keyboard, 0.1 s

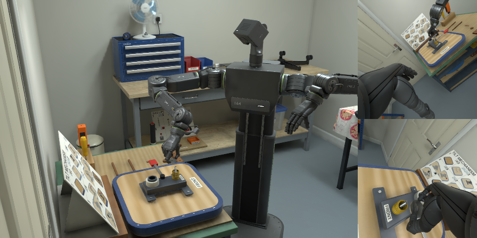R -37 705 1292, -1 100 1, -58 0 -82, 20, tips 14 17 91, 14 61 92, 5 38 55, -8 36 49, -18 34 44. L 461 521 1214, 0 100 0, 93 0 38, 81, tips 13 10 103, 18 -89 104, 3 -90 105, -11 -90 102, -24 -88 86. Base. Camera 890, 0 36 93, 100 1 0

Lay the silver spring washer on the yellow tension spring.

R> d1 f3 s2 x15
